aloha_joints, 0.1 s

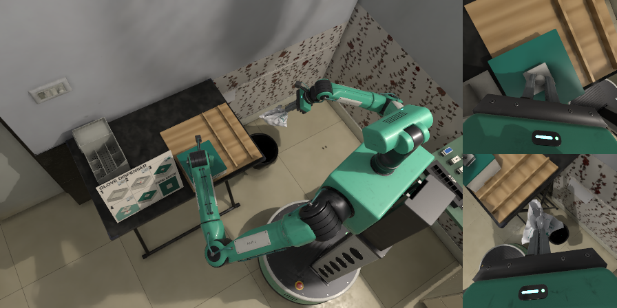R joints 25 45 -34 124 -129 76 8, 532 -180 904, 42 40 -82, 68 -73 -1, 2. L joints 32 43 -34 98 60 -77 162, 625 279 830, 28 -31 -91, -74 -67 0, 20. Torso joints 650. Base. Camera 67 758 2383, 28 -35 -89, -68 -73 6
[0.552, 0.757, -0.600, 1.708, 1.042, -1.342, 2.832, 0.18, 0.436, 0.780, -0.587, 2.172, -2.256, 1.328, 0.138, 0.01, 0.650, 0.000, 0.000, 0.000]

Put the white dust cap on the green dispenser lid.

[0.581, 0.742, -0.627, 1.693, 1.022, -1.391, 2.847, 0.00, 0.435, 0.780, -0.587, 2.173, -2.256, 1.328, 0.139, 0.03, 0.650, 0.000, 0.000, 0.000]
